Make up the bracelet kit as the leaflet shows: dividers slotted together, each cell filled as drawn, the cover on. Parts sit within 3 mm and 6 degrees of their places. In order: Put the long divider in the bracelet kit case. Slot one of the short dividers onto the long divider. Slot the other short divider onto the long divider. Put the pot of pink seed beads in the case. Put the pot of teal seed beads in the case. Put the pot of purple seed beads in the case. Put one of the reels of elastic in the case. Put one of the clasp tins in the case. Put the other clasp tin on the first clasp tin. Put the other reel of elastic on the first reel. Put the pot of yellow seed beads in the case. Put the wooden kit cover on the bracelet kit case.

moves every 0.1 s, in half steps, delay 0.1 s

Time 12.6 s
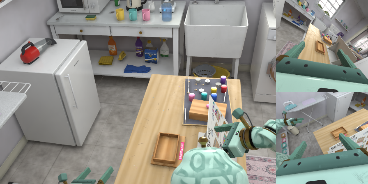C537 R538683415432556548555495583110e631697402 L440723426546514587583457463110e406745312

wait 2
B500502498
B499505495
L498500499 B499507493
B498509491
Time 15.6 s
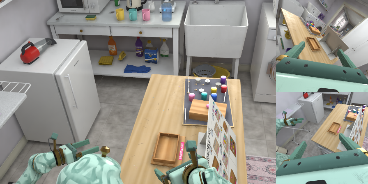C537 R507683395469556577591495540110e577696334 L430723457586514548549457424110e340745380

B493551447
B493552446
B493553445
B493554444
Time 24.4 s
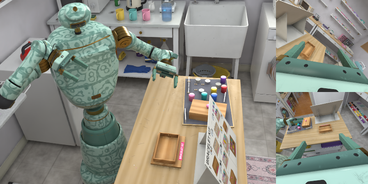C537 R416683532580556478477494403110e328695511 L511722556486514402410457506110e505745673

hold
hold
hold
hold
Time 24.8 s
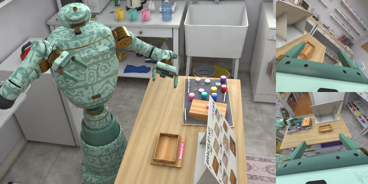C537 R415683532580555478477494403110e328695511 L511722556486514402410457506110e505745673

hold
L525508528510504494460
L546510556519508488460
R506502501 L559512575525510484460
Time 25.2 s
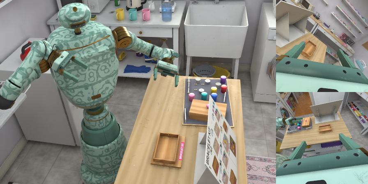C537 R415683532580555478477494403110e328695511 L514723560485519403409460506093e505743675

L563512579526510483460
R505502498 L564512582527510481460
L564512582527512481500
L566512583527512481500
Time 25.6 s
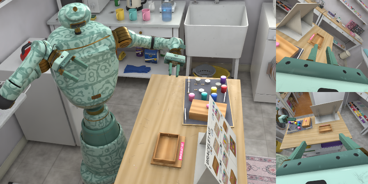C537 R415683532580555478477494403110e328695511 L526724577482538409404472507029e507733684

L566512586528510479500
L566512586528510479500
L566510583528512479500
L566510583526512478500e499464518
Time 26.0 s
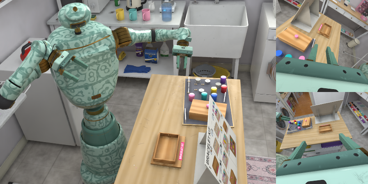C537 R415683532580555478477494403110e328695511 L539726595483557420402485510029e508722690

L563510579523510479500e498486508
L557510569520508481500e498494503
L546508553517508487500e497494505
L529506530511504493500e495498504
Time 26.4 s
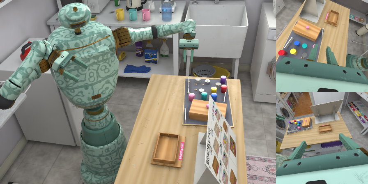C537 R415683532580555478477494403110e328695511 L551727610487570430401498516029e510717691

hold
hold
hold
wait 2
L505504498
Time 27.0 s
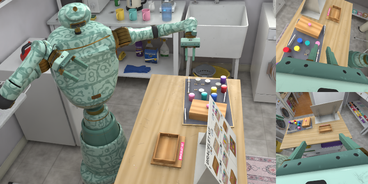C537 R415683532580556478477494403110e328695511 L553727613488573433401500517029e511716690

L508506498
L508508498
hold
L505504498
hold
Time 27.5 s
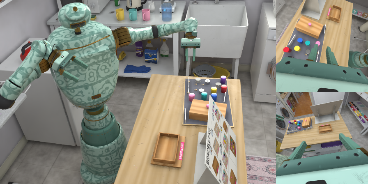C537 R415683532580555478477494403110e328695511 L554728613488573433401500517029e511716690

hold
R506508497e467510509 L505510498e486508508
R506520497e463518509 L505522498e486518508
R506534497e462530506 L506536497e486530508
R507546495502500501500e466542504 L505546496e484542507
R510562490503500502500e467560502 L504556498e483548506
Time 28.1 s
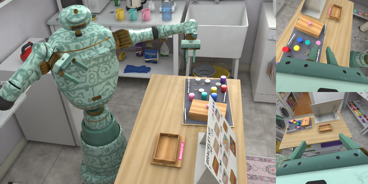C537 R416687532580556478477494403110e327697510 L554732613488573433401500517029e511719690

R513568485503500502500e469568503 L505558498500500500500e480546507
R512562484505500503500e471566502 L505554498e483542506
R511550485e472556500 L504542498e484538505
R512550486503500502500e472556500 L503542499e484538505
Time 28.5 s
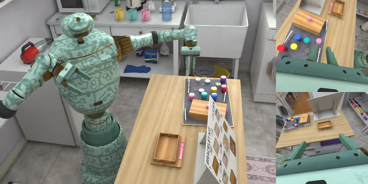C537 R417700529579557479477496403110e327709508 L554743612488573433401500517029e510728690

R511546488503500502500e474552501 L504538500e484536505
R510544490504500500500e471550502 L505536498e484532505
R510548487506500501500e472554500 L505538498e484534505
R511554485505500503500e476556498 L503542499e484538505
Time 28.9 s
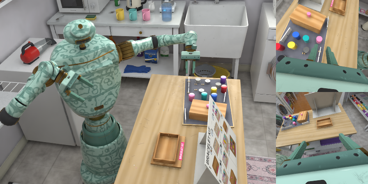C537 R418709527579559480477498403110e328718506 L554749612488573433401500517029e509735689

R513560482505500503500e476562498 L503548499e481540505
R514560483505500503500e476562498 L504548500e481540505
R512554484e476558498 L504542500e482536504
R510548487503500502500e479554497 L503536499e482534504
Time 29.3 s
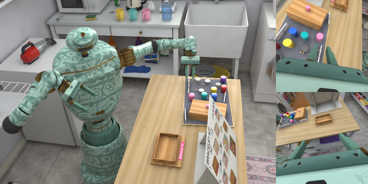C537 R419722523578561483477502403110e329729503 L554759612488573433401499517029e508743689

R509540489503500502500e481546496 L503530499e482530504
R508524493e479530500 L504518500
Re474516506
L503504502
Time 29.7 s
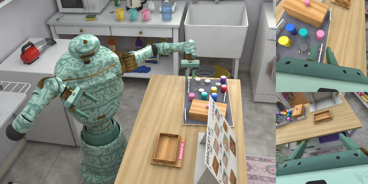C537 R420730521577562484477504403110e331737501 L554764612488573433401500517029e507748688

hold
hold
L504510498500500500486
L500530496498502499500e479526504
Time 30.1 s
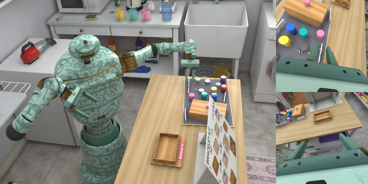C537 R420730521577562484477503403110e331737501 L554764613488573433401500517029e507748688

L496554495498504499500e473540503
L498566495
L501566498
L503552499
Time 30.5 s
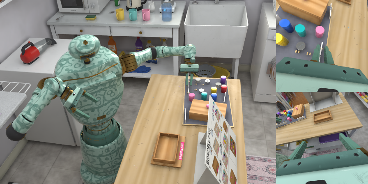C537 R420730521577562484477503403110e331737501 L553773612488573433402500518015e505754687

L503538499
L503522499
hold
hold
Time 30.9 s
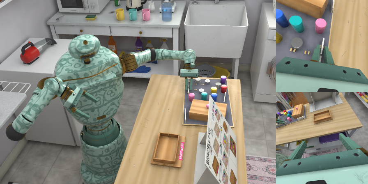C537 R420730521577562484477503403110e331737501 L553781612488573432402500518015e503756687

L505504498502500501486
hold
hold
L503504499
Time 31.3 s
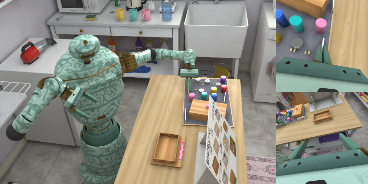C537 R420730521577562484477503403110e331737501 L553781612488573433402500518004e503756687

hold
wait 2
L504486500
L505464498
L503442495
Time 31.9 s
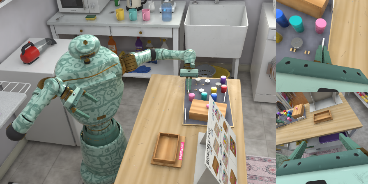C537 R420730521577562484477503403110e331737501 L553780612488573433402500518003e503756687

L497430485
L486442451
L474468416497502501500
L468488399
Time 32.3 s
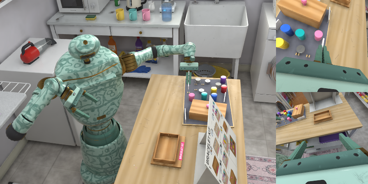C537 R420730521577562484477503403110e331737501 L551766608488574433402500518003e507751686

L466498393498502499500
L464502392500502500500
L463502392
L463502392497502501500
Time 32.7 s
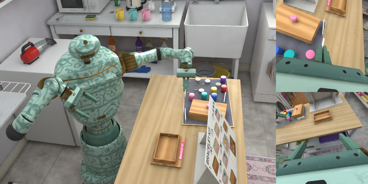C537 R420730521577562484477503403110e331737501 L544764589487574433402500520003e517752679

L464502392
L466502393498502499500
L464502392498502499500
L463502392
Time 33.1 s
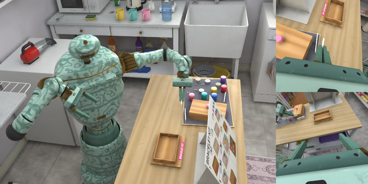C537 R420730521577562484477503403110e331737501 L534764564486574434402500521003e529747667

L463502394497502501500
L463502394
L464502392498502499500
L465502391498502499500
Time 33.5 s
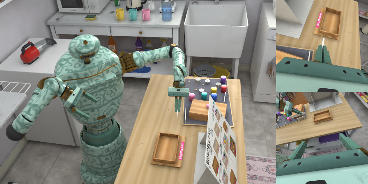C537 R420730521577562484477503403110e331737501 L525764542485573434403500522003e540732650

L467502392e515426384
L466502393497502501500e503444380
L464502392
L464502392498502499500
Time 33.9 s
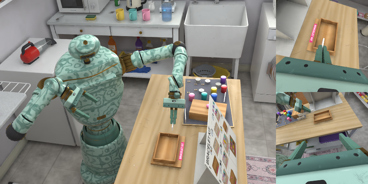C537 R420730521577562484477503403110e331737500 L516765519484573434403500524003e543716626

L464502392
L466504393498502499500
L469510400
L479530424
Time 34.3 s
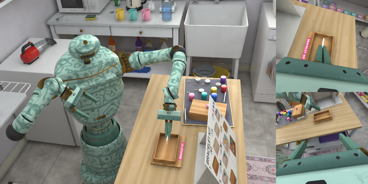C537 R420730521577562484477503403110e331737501 L507765497483573434403500525003e539710601

L490548453
L501538478
hold
L506504497
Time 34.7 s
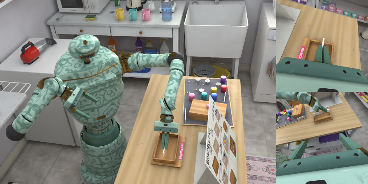C537 R420730521577562484477503403110e331737501 L503772486483573434403501525003e535712590

hold
hold
hold
L505506498502502501500e495494493
L505510498504502500500e494496490
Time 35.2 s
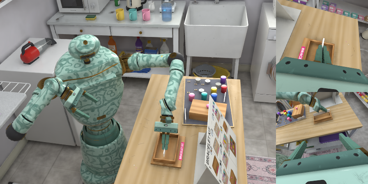C537 R420730521577562484477503403110e331737501 L503772486483573434403501525003e535712589

L507514499506500501500
L506516501
L506516501504500500500
L506516501504500500500
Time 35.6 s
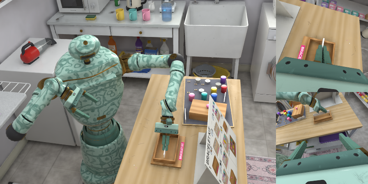C537 R420730521577562484477503403110e331737500 L503774487483575436403500525003e535714589

L505516498504500500500
L505514496
L503512495
L504512493
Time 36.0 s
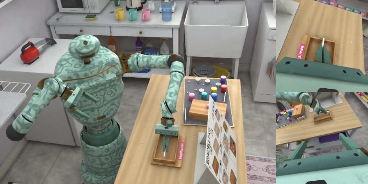C537 R420730521577562484477503403110e331737500 L504777487483576438403499525003e535715588

L506512494497500501500
L505512496494500503500
L505514498494500503500
L505514498
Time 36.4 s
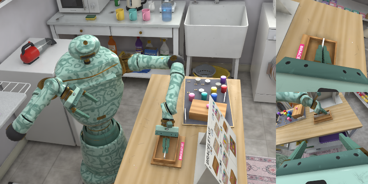C537 R420730521577562484477503403110e331737500 L503779487482574435403499525003e535716588

L504514498
L505514496500500500500
L506516497
L506516497
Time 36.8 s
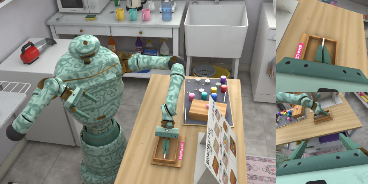C537 R420730521577562484477503403110e331737500 L503781487482574435403499525003e535717588

L505512498
L504508498
hold
hold
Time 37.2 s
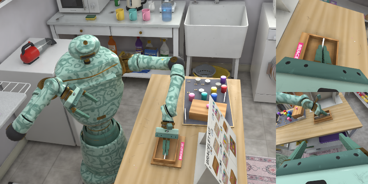C537 R420730521577562484477503403110e331737500 L503782487482573434403499525003e535718588

L506508497502500501511
hold
hold
L504502498
hold
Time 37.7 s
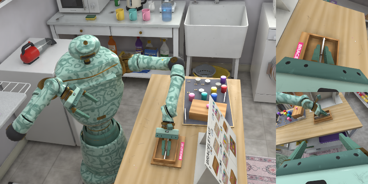C537 R420730521577562484477503403110e331737500 L504783487482573434403499525014e535718588

hold
hold
L505484496
L505464496498502499500
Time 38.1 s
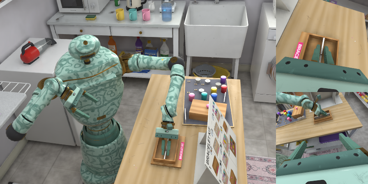C537 R420730521577562484477503403110e331737500 L503783487482574435403499525014e535718588

L505442496495508493500
L504432498490514490500e498464515
L502432497482512504500e509488526
L503442495476508518514e514498533
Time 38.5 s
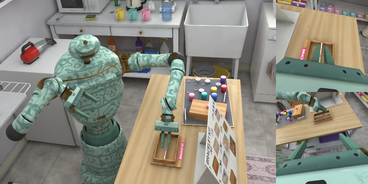C537 R420730521577562484477504403110e331737500 L503769487481570431405505531014e536713591

L508450498473504524500e514502536
L511450504472502525500
L515450513470498524500
L522456522470496524500
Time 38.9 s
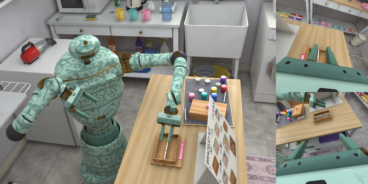C537 R420730521577562484477504403110e331737500 L504757488470551420406495532028e540717600

L531464527471492523500
L536470534472488521500e511506557
L528482536479490516500e509518553
L525492533487492511500e507530545
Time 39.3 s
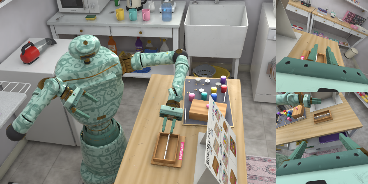C537 R420730521577562484477504403110e331737500 L507749495470529409405487527028e543721613

L526496526491490508500e505530540
L526498526490488506500e503522539
L529498535492484498500e501510539
L533500546497480485500e497500546
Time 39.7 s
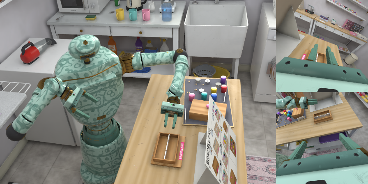C537 R420730521577562484477503403110e331737501 L511748501476521405403485521028e545727622

L534504549505480475500e497490546
L529506542511484469500
L525510533515486469500
L523510524518490469500
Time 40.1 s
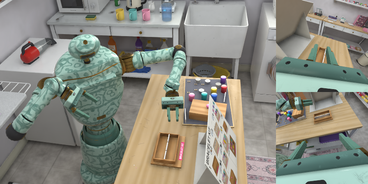C537 R420730521577562484477503403110e331737501 L517748511492525404400500509028e544726632

L519508522519492467500
L519508520519494467500
L517508519519494470500
L518508517520494468500
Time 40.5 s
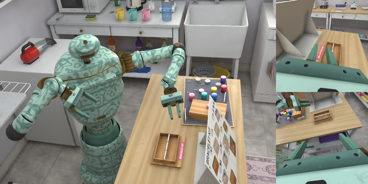C537 R420730521577562484477503403110e331737501 L520749516506537407403524504028e543723635

L517506519520494468500
L519504520519494470500
L522506526518492471500
L526506535517486473500
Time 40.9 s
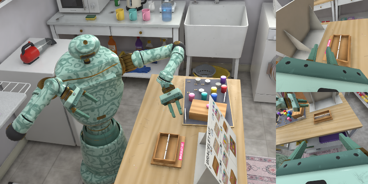C537 R420730521577562484477503403110e331737501 L524750521521548415412548505028e543721635

L532504548517480478500
L539504561519474483500
L540506567516470493500
L539506566508470507500
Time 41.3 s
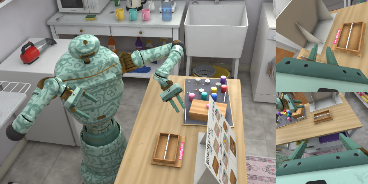C537 R420730521577562484477503403110e331737501 L530750533541553426421561499028e543720638

L535508564504472518500
L534508563501476526500
L533512560508480527500
L532520562521486523500
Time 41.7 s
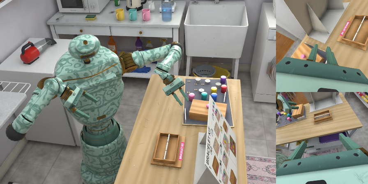C537 R420730521577562484477504403110e331737501 L537751547546561436415550486028e541728648

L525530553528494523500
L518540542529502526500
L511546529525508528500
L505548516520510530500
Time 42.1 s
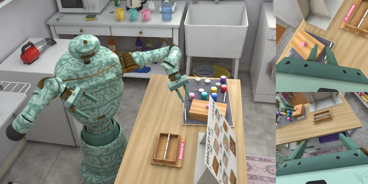C537 R420730521577562484477504403110e331737501 L541756557538577449408539491028e539734653

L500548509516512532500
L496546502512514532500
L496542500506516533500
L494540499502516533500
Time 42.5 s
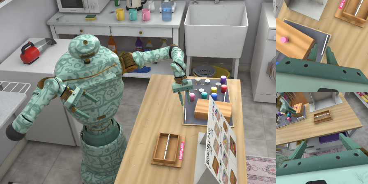C537 R420730521577562484477503403110e331737501 L540766559512590458401515505028e539735653

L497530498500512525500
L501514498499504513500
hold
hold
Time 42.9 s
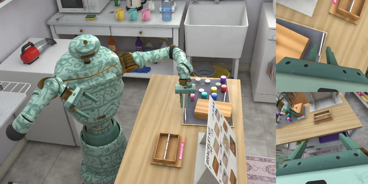C537 R420730521577562484477503403110e331737501 L539770560495590458401500512028e538736653

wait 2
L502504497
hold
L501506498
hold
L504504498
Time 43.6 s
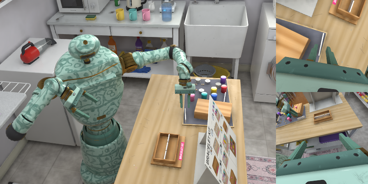C537 R420730521577562484477503403110e331737501 L539770559495590458401500511028e538736653

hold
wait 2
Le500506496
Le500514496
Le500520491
